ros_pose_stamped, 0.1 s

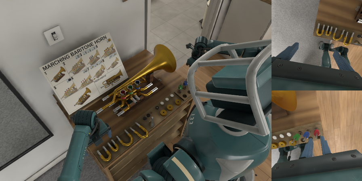R 409 -372 137, 1 0 -100, 1 -100 0, 24. L 349 329 247, 1 0 -100, 0 -100 0, 110. Base. Camera -20 396 1037, 48 -37 -80, -64 -77 -3
right_pose: {position: {x: 0.4092, y: -0.3719, z: 0.1370}, orientation: {x: 1.000, y: 0.004, z: 0.003, w: 0.001}}
right_gripper: {position: 0.0238}
left_pose: {position: {x: 0.3492, y: 0.3286, z: 0.2473}, orientation: {x: 1.000, y: 0.000, z: 0.004, w: 0.002}}
left_gripper: {position: 0.1100}
base: {forward: 0.0000, left: 0.0000, turn_left: 0.000}

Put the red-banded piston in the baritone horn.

right_pose: {position: {x: 0.4092, y: -0.3719, z: 0.1240}, orientation: {x: 1.000, y: 0.004, z: 0.003, w: 0.002}}
left_pose: {position: {x: 0.3491, y: 0.3285, z: 0.2474}, orientation: {x: 1.000, y: 0.000, z: 0.004, w: 0.002}}
base: {forward: -0.0001, left: 0.0000, turn_left: 0.000}
